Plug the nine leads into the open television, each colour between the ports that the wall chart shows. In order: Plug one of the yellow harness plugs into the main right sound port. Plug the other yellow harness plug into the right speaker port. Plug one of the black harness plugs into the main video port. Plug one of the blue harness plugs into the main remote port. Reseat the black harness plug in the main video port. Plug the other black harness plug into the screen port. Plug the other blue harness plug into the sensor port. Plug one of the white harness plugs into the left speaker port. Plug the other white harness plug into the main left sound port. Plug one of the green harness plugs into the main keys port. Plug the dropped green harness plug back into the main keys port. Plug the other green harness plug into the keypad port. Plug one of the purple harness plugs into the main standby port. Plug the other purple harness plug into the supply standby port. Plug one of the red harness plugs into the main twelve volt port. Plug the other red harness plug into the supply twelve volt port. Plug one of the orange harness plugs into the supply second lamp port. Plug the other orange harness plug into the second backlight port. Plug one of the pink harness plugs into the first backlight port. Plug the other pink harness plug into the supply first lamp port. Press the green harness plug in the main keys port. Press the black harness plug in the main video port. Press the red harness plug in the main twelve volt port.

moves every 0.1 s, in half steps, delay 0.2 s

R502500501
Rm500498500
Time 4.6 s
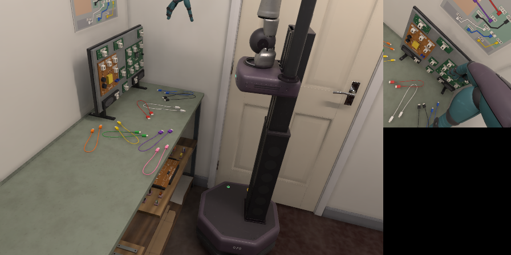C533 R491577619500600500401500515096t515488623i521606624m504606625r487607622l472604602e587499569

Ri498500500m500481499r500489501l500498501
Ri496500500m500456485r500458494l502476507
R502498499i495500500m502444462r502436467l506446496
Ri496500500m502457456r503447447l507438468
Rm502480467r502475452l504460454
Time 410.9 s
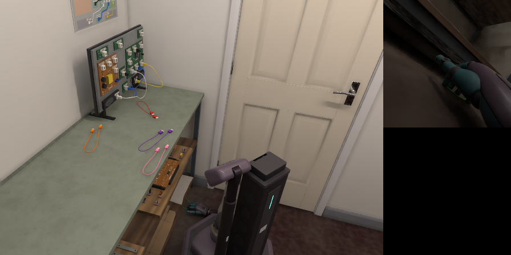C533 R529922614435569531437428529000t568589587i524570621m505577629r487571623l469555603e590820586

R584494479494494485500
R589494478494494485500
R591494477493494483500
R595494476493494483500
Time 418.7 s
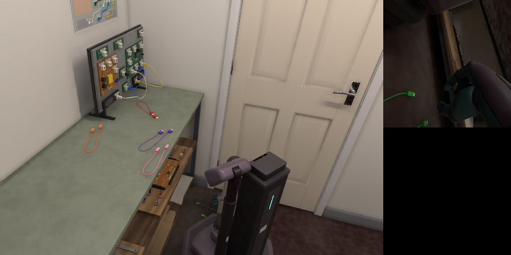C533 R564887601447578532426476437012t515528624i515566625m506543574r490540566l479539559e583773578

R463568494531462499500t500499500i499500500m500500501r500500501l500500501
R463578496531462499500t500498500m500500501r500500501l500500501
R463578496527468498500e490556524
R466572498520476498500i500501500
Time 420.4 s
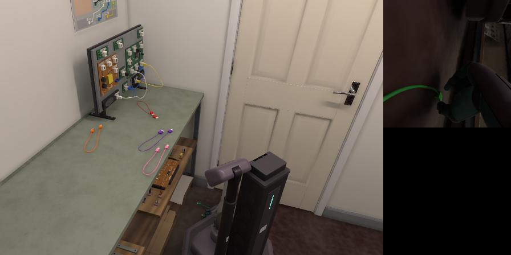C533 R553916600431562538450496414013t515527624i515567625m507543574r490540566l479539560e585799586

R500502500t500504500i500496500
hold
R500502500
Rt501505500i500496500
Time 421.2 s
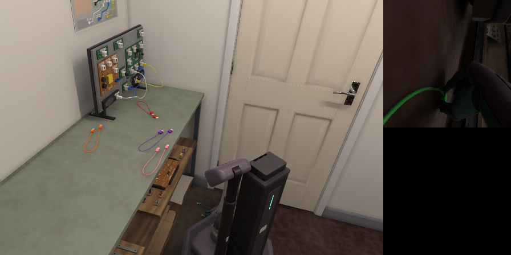C533 R553917600431561538449496414006t513531624i515562626m507543574r490540566l479539560e586800586

Rt502505500
Rt501506500i501492500
Rt502503499i501494498
Rt502507497i502490496m500500499r500500499l500500499
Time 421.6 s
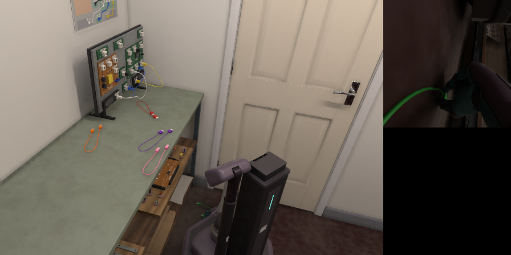C533 R553917600431561538450496414002t514535625i515561627m507543574r490540566l479539560e586800586

Rt502512495i502486494m500500497r500500497l501500497
Rt502514496i502485495
Rt502512496m500500497r500500497
Rm500500497r500500497l501500497
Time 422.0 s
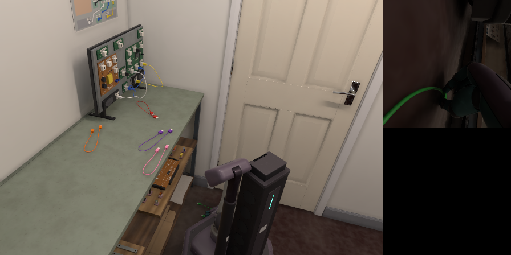C533 R553917600430561538450496414000t514536624i516559626m507543572r490540564l479539558e586800586

Rm500500497
Rm500500497r500500497
Rm500500497r500500497l500500498
hold
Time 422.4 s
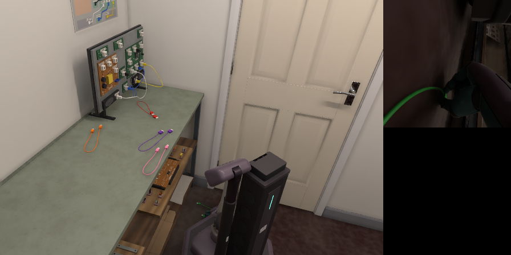C533 R553917600430561538450496414000t514536624i515559626m507544569r490540561l480539555e586800586

R501500502m500500497r500501497l500501498
R501494502
R501484502
R500470500m500501498r499501499l500501499
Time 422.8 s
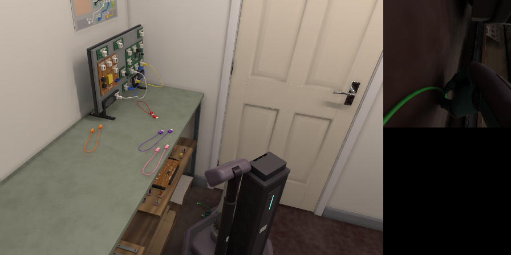C533 R553917600431561538450496414000t514536624i516559626m507544565r491541557l479540552e586800586

R500460500t501508498i502490497
R499466498t501505499i501493498r499502500
Rt501506499m500500501r500501501l500500501
Rm500500502
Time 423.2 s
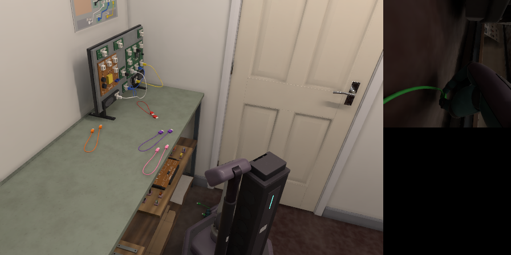C533 R553912600431561538449496414002t514535624i516558626m507545563r490542557l479541552e585795586

Rt501507498r500500501
hold
hold
R502472506t502511497i502490497
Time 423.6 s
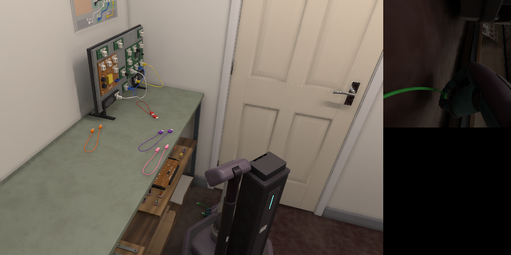C533 R553911600431561538449496414002t514535625i516558626m507545565r490542558l478541553e585794585

R502446512504502501500t502514496i502487495r500500499
R501418523515508500500m500500499l500501499
R498408534527514500500i502486495m500500498r500501498e509408466
R494406543535518500500e515402458
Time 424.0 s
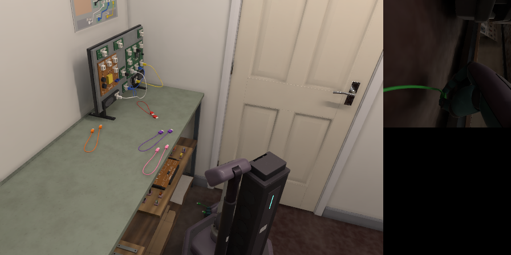C533 R553905602431561540448498414001t514535625i516558626m507545565r490542558l478541552e584788584

R493412548541520498500
R494416550543522496500t502517494i503484494l500500499
R498420549543524496500t502514495i503486495
R500422550542524494500i502486495
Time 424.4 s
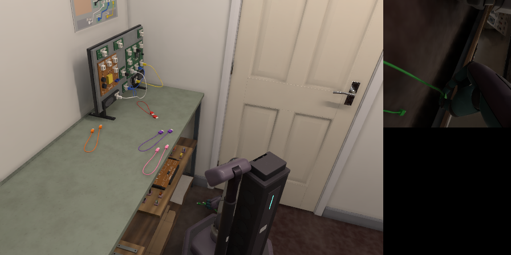C533 R553890610437551559440516422001t514536625i516558626m507545563r490543556l478542551e586773577

R502422549541524492500
R504422549543526489500m500500499
R506422548543526489500
R510422547540528488500
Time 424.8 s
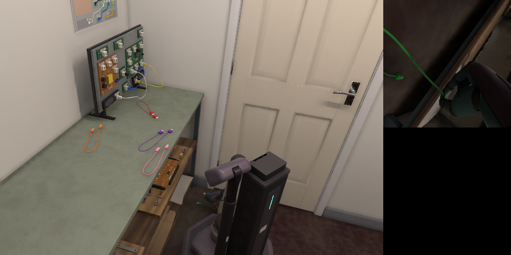C533 R553877619448537577431535437001t514536624i516558626m507545563r490543556l478542551e587762570

R512420547540528486500
R515418544537528485500
R517416543537528483500
R520416540534530480500
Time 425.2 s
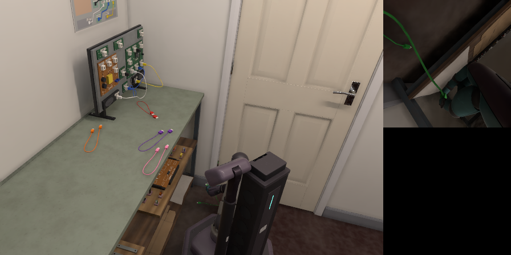C533 R556864627464522591426553458001t514536624i516558626m507545563r490543556l478542551e585753562

R520414538533530478500
R521410535530530474500
R524408532529530472500
R528404529526530469500
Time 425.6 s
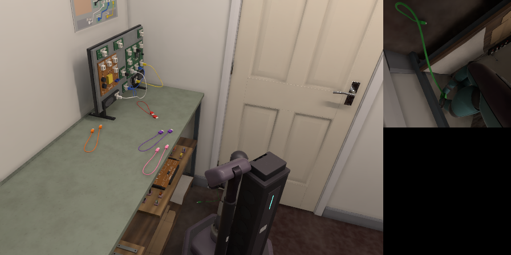C533 R560850634481508598429567481001t514536624i516558626m507545562r490543556l478542551e580744553

R528404525522530468500t502515495i503485494
R527402521517530466500t502514496i503486495
R528402517512528463500
R525400513506526458500
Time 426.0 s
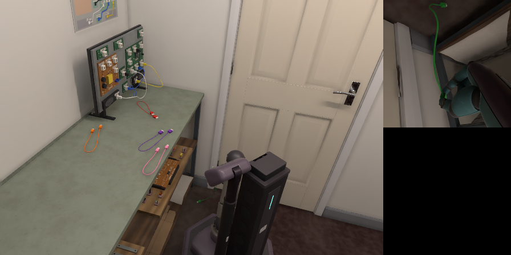C533 R565834639498497600440580501001t514536624i516558626m507545562r490543556l478542551e573736542

R526400509501522456500i501486495
R522402504495520456500t502515495i501485495
R522406498489516457500t502514495i501486495
R520414496486514460500t502516494i502483494
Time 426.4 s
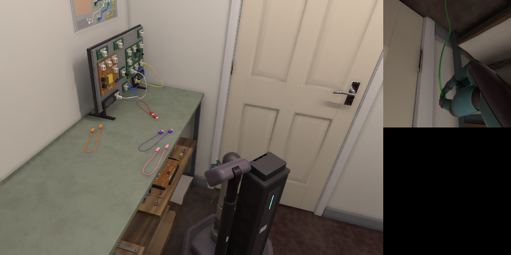C533 R569818641509493599462592510001t514536624i516558626m507545562r490543556l478542551e566730528

R517420495483510463500t503519493i503480492
R515426495484508467500t503517494i503482493
R515430495483506472500t503514496i503485495r500500499
R512432498487504479500
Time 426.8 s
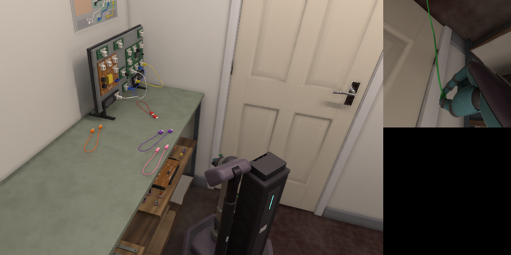C533 R572805640515499599483598503000t514536624i516558626m507545562r490543556l478542551e566727516

R509436502490502486500t502513496i502486495
R506442505
R506452507497500497500
R504468505499500498500
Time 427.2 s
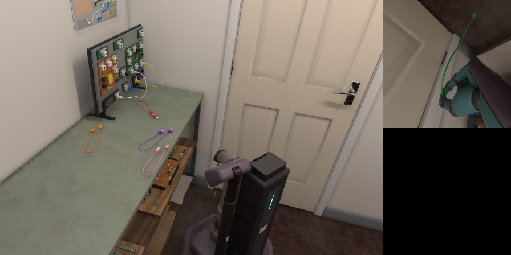C533 R574795640517504599493600497001t514536625i516559626m507545562r490543555l478542551e568727512

hold
hold
hold
hold
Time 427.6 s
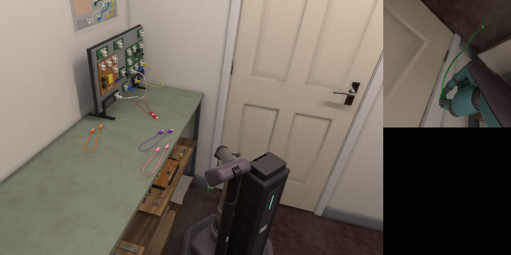C533 R574791640517504599494600497001t514536625i516559626m507545562r490543555l478542551e568726511

hold
R500496500
R500492500e494492500
R500484500e494484500
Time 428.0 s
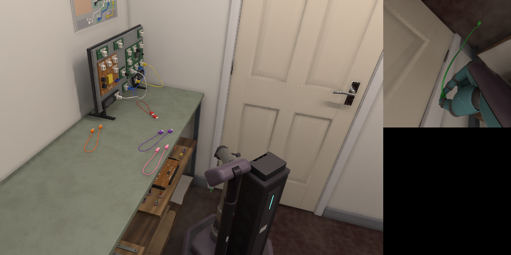C533 R574791641517504599494600497001t514536625i516559626m507545562r490543555l478542551e568726511

R500476500e496474501
R502468499e500466500
R502458499e500458500
R502450499e500452500
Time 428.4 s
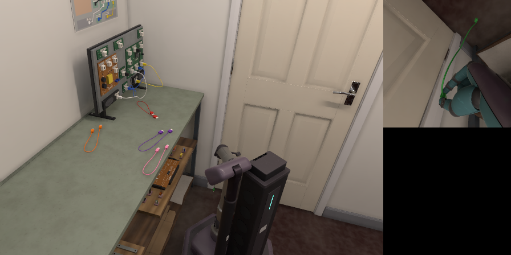C533 R574788641517504599494600497001t514536625i516559626m507545562r490543555l478542551e567723511

R500442500e499448498
R499436498e501446496
R499434498e501444496
R502434499e499444496
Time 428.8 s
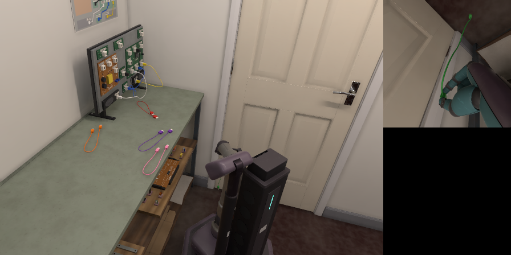C533 R574779641517504599494600497001t514536625i516559626m507545562r490543555l478542551e567715510

R502440499e500444500
R500444500e500444500
R500446500e500444500
R500446500e500444500
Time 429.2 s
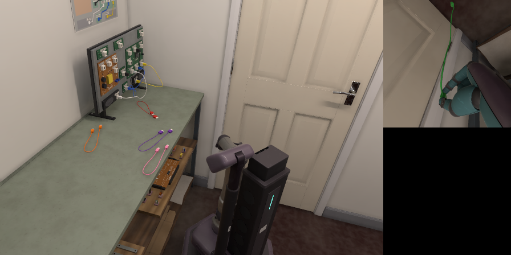C533 R574769641517504599494600497001t514536625i516559626m507545562r490543555l478542551e567706510

R502444499e500444500
R502444499e500444500
R502442499e500444500
R499444498e500444500
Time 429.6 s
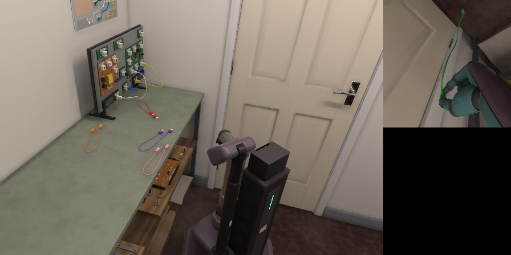C533 R574760641517504599494600497001t514536625i516559626m507545562r490543555l478542551e567697510

R499442498e500444500
R499444498e500444500
R502444499e500444500
R502446499e501444502
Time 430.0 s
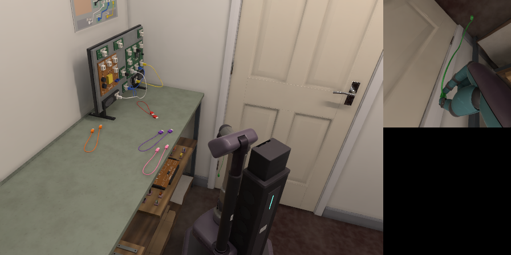C533 R574751640517504599494600497001t514536625i516559626m507545562r490543555l478542551e567688510

R502442499e500444500
R500442500e500444500
R500442500e500444500
R500444500e500444500
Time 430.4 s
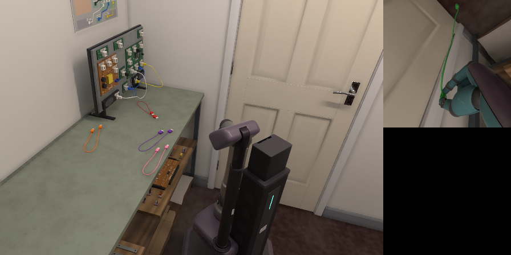C533 R574742641517504599494600497001t514536625i516559626m507545562r490543555l478542551e567679510

R502442499e500444500
R502444499e500444500
R501444498e500444500
R499444498t501514495e500444500
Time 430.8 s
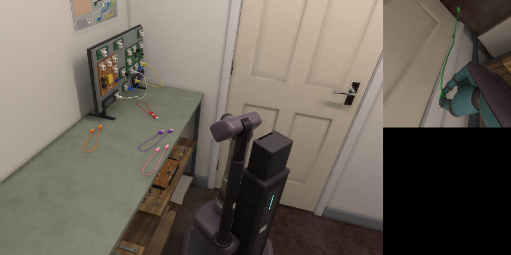C533 R574733641517504599494600497001t514536625i516559626m507545562r490543555l478542551e567670510

R499444498e500444500
R500442500e500444500
R502442499e500444500
R502444499e500444500
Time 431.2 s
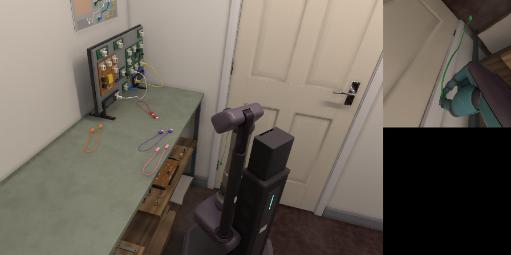C533 R574724641517504599494600497001t514536624i516559626m507545562r490543555l478542551e567661510

R502446499e500444500
R500446500e500444500
R500444500e500444500
R500442500e500444500
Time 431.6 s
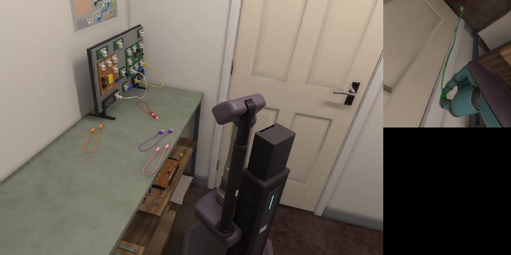C533 R574715641517504599494600497001t514536624i516559626m507545562r490543555l478542551e567652510

R501442498e499444498
R501444498e500444500
R501442498e500444500
R500442500e500444500
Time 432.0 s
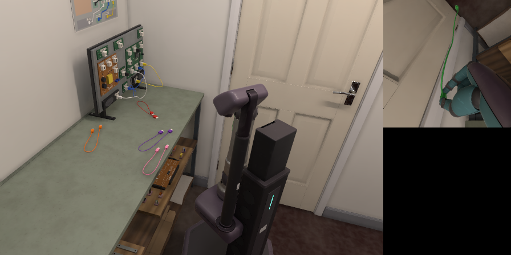C533 R574706641517504599494600497001t514536624i516559626m507545562r490543555l478542551e567643510

R500442500e500444500
R500446500e501444502
R502454499e499444504
R502462499e500450506
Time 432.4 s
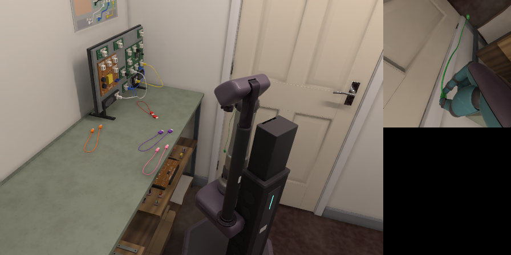C533 R574697641517504599494600497001t514536624i516559626m507545562r490543555l478542551e567634510

R502470499e499462504
R499478498e501476502
hold
hold
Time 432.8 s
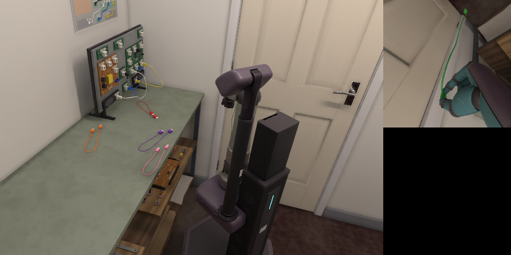C533 R575692641517504599494600497001t513536624i516559626m507545562r490543555l478542551e567627511

hold
hold
R502496499
R502492499
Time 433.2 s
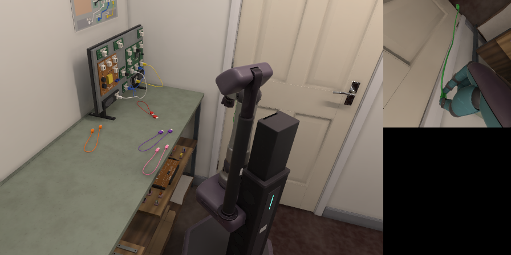C533 R574692641517504599494600497001t513536624i516559626m507545562r490543555l478542551e567626511

R502486499e500488500
R500480500e500480500
R500470500e501468502
R500464500e501462502
